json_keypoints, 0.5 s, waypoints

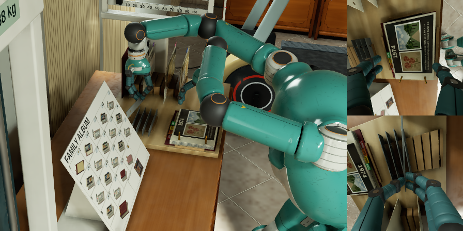R 546 -332 104, -9 10 -99, 89 -44 -13, 0, tips 0 -7 145, 12 7 146, -12 7 146. L 359 -229 122, 17 -11 -98, -87 45 -20, 109, tips 0 68 146, 12 -58 147, -12 -58 147. Base. Camera 691 1389 1104, -13 -84 -53, -99 12 5
{"right": {"points": [556.6, -343.3, 223.2, 536.8, -327.2, 105.5, 554.6, -335.9, 103.0], "thumb": [0.0, -6.9, 144.7], "index": [11.5, 6.7, 146.2], "middle": [-11.5, 6.6, 146.3]}, "left": {"points": [338.7, -216.6, 239.4, 302.7, -200.1, 109.0, 414.8, -258.8, 134.5], "thumb": [0.0, 68.5, 145.6], "index": [11.5, -57.9, 146.7], "middle": [-11.5, -57.5, 146.6]}, "base": [0.0, 0.0, 0.000]}

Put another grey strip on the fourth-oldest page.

{"right": {"points": [523.8, -342.4, 230.9, 491.3, -300.7, 122.7, 505.5, -313.1, 115.6], "thumb": [0.0, 13.8, 132.7], "index": [11.5, -9.7, 137.8], "middle": [-11.5, -11.3, 137.5]}, "left": {"points": [346.2, -163.1, 251.5, 348.1, -175.1, 124.1, 410.4, -226.6, 160.8], "thumb": [0.0, 49.0, 145.8], "index": [11.5, -35.0, 146.7], "middle": [-11.5, -34.6, 146.7]}}
